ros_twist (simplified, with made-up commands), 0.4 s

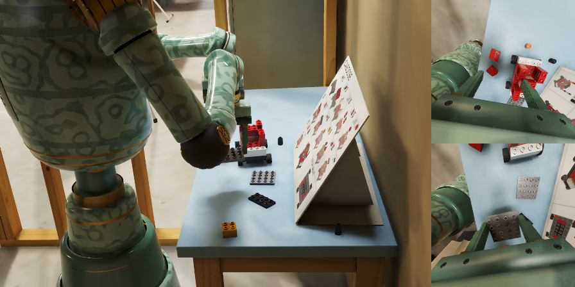R 317 -96 857, 0 0 -100, 95 -30 0, 63. L 392 100 860, 0 1 -100, 91 -41 0, 82. Base. Camera -141 -1210 1440, 32 85 -42, 92 -39 -8

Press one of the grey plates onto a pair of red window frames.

right_twist: {linear: {x: 0.184, y: 0.189, z: 0.020}, angular: {x: 0.00, y: 0.00, z: -0.07}}
right_gripper: {position: 0.052}
left_twist: {linear: {x: -0.178, y: 0.012, z: -0.115}, angular: {x: -0.03, y: -0.01, z: -0.26}}
left_gripper: {position: 0.082}
cmd_vel: {linear: {x: 0.000, y: 0.000}, angular: {z: 0.000}}
